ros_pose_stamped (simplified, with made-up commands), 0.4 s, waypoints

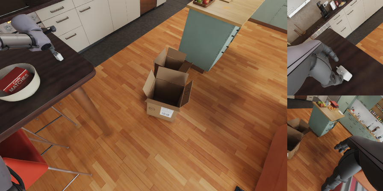R 619 -400 334, 0 0 -100, 100 0 0, 96, tips 15 -12 123, 26 105 124, 5 106 125, -16 106 122, -40 102 103. L 499 777 62, 6 -1 -100, -37 -93 -1, 25, tips 15 -19 124, 23 -74 126, 5 -43 74, -11 -40 66, -27 -38 59. Base. Camera 220 34 550, 47 26 -84, 49 -87 0
right_pose: {position: {x: 0.6189, y: -0.4005, z: 0.3340}, orientation: {x: 0.707, y: 0.707, z: 0.000, w: 0.000}}
right_gripper: {position: 0.0960}
right_thumb: {thumb_x: 0.0150, thumb_y: -0.0121, thumb_z: 0.1231}
right_index: {index_x: 0.0259, index_y: 0.1054, index_z: 0.1244}
right_middle: {middle_x: 0.0050, middle_y: 0.1063, middle_z: 0.1253}
right_ring: {ring_x: -0.0161, ring_y: 0.1062, ring_z: 0.1217}
right_little: {little_x: -0.0397, little_y: 0.1020, little_z: 0.1032}
left_pose: {position: {x: 0.4993, y: 0.7773, z: 0.0617}, orientation: {x: -0.982, y: 0.189, z: -0.033, w: 0.000}}
left_gripper: {position: 0.0247}
left_thumb: {thumb_x: 0.0148, thumb_y: -0.0191, thumb_z: 0.1241}
left_index: {index_x: 0.0229, index_y: -0.0741, index_z: 0.1258}
left_middle: {middle_x: 0.0050, middle_y: -0.0434, middle_z: 0.0738}
left_ring: {ring_x: -0.0113, ring_y: -0.0398, ring_z: 0.0659}
left_little: {little_x: -0.0271, little_y: -0.0378, little_z: 0.0594}
base: {forward: 0.0000, left: 0.0000, turn_left: 0.000}

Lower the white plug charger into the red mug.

left_pose: {position: {x: 0.4987, y: 0.7789, z: 0.0616}, orientation: {x: -0.975, y: 0.223, z: -0.002, w: 0.001}}
left_thumb: {thumb_x: 0.0147, thumb_y: -0.0192, thumb_z: 0.1240}
left_index: {index_x: 0.0225, index_y: -0.0742, index_z: 0.1257}
left_middle: {middle_x: 0.0050, middle_y: -0.0434, middle_z: 0.0742}
left_ring: {ring_x: -0.0115, ring_y: -0.0398, ring_z: 0.0655}
left_little: {little_x: -0.0274, little_y: -0.0377, little_z: 0.0590}
base: {forward: -0.0001, left: 0.0001, turn_left: 0.000}
